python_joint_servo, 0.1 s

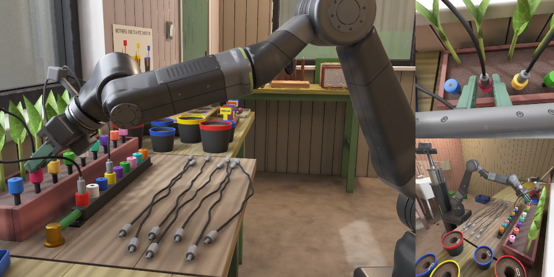R joints -8 41 63 -29 34 39, 813 -9 108, 72 -16 -67, -22 -98 1, 24. Torso joints 227. Base. Camera 522 716 314, -2 -98 -22, -100 2 0
arm.servo_j([-0.143, 0.712, 1.103, -0.501, 0.585, 0.673])
arm.gripper.move(0.024)
torso.move(0.227)
base.move(0.000, 0.000, 0.000)

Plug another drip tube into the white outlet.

arm.servo_j([-0.143, 0.706, 1.108, -0.501, 0.585, 0.674])
